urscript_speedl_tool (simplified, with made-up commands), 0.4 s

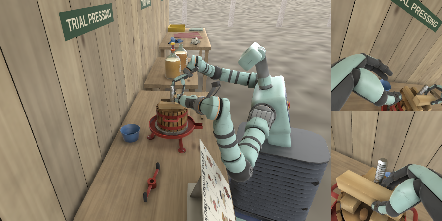R 59 513 1130, -6 86 -51, -100 -1 9, 25, tips 15 16 104, 21 54 106, 6 53 105. L 77 385 801, 6 31 95, 100 0 -7, 34, tips 13 -15 105, 20 -62 105, 6 -63 105. Base. Camera 816, -1 48 87, 100 2 0

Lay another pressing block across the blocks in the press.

right: speedl(in_tool([-0.013, 0.008, 0.020, 0.01, 0.02, -0.06]), a=5)
right: rq_move(223)
right: set_thumb([0.000, 0.000, 0.000])
right: set_index([0.000, 0.000, 0.000])
right: set_middle([0.000, 0.000, 0.000])
left: speedl(in_tool([0.000, 0.000, 0.000, 0.00, 0.00, 0.00]), a=5)
left: rq_move(146)
left: set_thumb([0.000, 0.000, 0.000])
left: set_index([0.000, 0.000, 0.000])
left: set_middle([0.000, 0.000, 0.000])
set_base([0.000, 0.000, 0.000])
